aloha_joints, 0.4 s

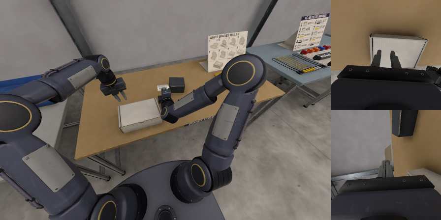R joints 2 29 20 131 32 -70 50, 538 -177 160, 97 -18 -18, -17 3 -98, 0. L joints -11 37 14 71 -21 76 28, 541 76 161, 3 -14 -99, 0 -99 14, 26. Torso joints 395. Base. Head -18 52. Camera 44 -24 622, 58 -19 -79, -31 -95 0
[-0.184, 0.654, 0.248, 1.248, -0.364, 1.323, 0.486, 0.24, 0.037, 0.504, 0.357, 2.287, 0.556, -1.227, 0.874, 0.00, 0.395, 0.000, 0.000, 0.000, -0.315, 0.907]

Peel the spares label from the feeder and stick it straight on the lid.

[-0.184, 0.654, 0.248, 1.248, -0.364, 1.322, 0.486, 0.24, -0.240, 0.595, 0.499, 2.349, 0.838, -1.386, 0.831, 0.00, 0.395, 0.000, 0.000, 0.000, -0.314, 0.907]
